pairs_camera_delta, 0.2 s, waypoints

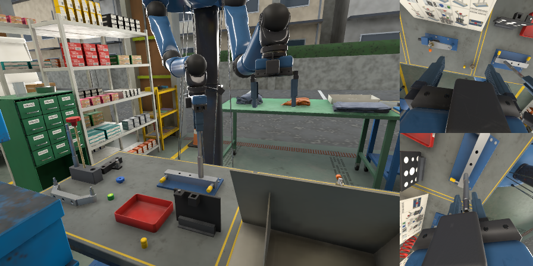R -5 -24 818, 4 95 31, -23 -29 93, 25. L 211 -86 617, 6 98 19, -91 -3 40, 94. Base. Camera 1231, -4 -95 -31

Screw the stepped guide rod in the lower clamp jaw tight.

R: position x=-1 y=+0 z=+0 rotation rx=-1.2 ry=-25.3 rz=-8.4 | L: position x=+0 y=+0 z=+0 | base forward=+0 left=+0 turn_left=+0.0
